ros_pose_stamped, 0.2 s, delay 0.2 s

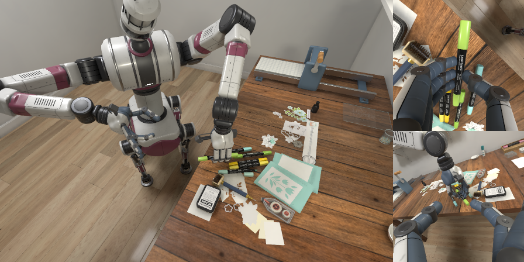R 607 -46 207, 46 86 -22, 80 -51 -31, 46, tips 0 -37 145, 23 102 129, 0 27 147, -23 102 129. L 693 171 55, -3 -3 -100, -99 17 2, 6, tips 0 14 144, 23 -10 147, 0 -10 147, -23 -11 147. Camera 1162 -71 714, -67 22 -71, 34 94 -3
right_pose: {position: {x: 0.6065, y: -0.0462, z: 0.2067}, orientation: {x: -0.726, y: -0.289, z: -0.478, w: 0.401}}
right_gripper: {position: 0.0465}
right_thumb: {thumb_x: 0.0000, thumb_y: -0.0368, thumb_z: 0.1454}
right_index: {index_x: 0.0230, index_y: 0.1023, index_z: 0.1293}
right_middle: {middle_x: 0.0000, middle_y: 0.0274, middle_z: 0.1466}
right_ring: {ring_x: -0.0230, ring_y: 0.1023, ring_z: 0.1293}
left_pose: {position: {x: 0.6926, y: 0.1709, z: 0.0554}, orientation: {x: 0.645, y: -0.764, z: 0.003, w: 0.021}}
left_gripper: {position: 0.0063}
left_thumb: {thumb_x: 0.0000, thumb_y: 0.0137, thumb_z: 0.1437}
left_index: {index_x: 0.0230, index_y: -0.0100, index_z: 0.1468}
left_middle: {middle_x: 0.0000, middle_y: -0.0103, middle_z: 0.1468}
left_ring: {ring_x: -0.0230, ring_y: -0.0108, ring_z: 0.1466}

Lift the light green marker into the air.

right_pose: {position: {x: 0.6188, y: -0.0097, z: 0.2081}, orientation: {x: -0.780, y: -0.190, z: -0.457, w: 0.383}}
right_gripper: {position: 0.0309}
right_thumb: {thumb_x: 0.0000, thumb_y: -0.0286, thumb_z: 0.1444}
right_index: {index_x: 0.0230, index_y: 0.1025, index_z: 0.1286}
right_middle: {middle_x: 0.0000, middle_y: 0.0249, middle_z: 0.1460}
right_ring: {ring_x: -0.0230, ring_y: 0.1025, ring_z: 0.1286}
left_pose: {position: {x: 0.7049, y: 0.1657, z: 0.0844}, orientation: {x: 0.740, y: -0.661, z: 0.024, w: 0.119}}
left_gripper: {position: 0.0000}
left_thumb: {thumb_x: 0.0000, thumb_y: -0.0220, thumb_z: 0.1192}
left_index: {index_x: 0.0230, index_y: 0.0122, index_z: 0.1358}
left_middle: {middle_x: 0.0000, middle_y: 0.0113, middle_z: 0.1358}
left_ring: {ring_x: -0.0230, ring_y: 0.0098, ring_z: 0.1362}
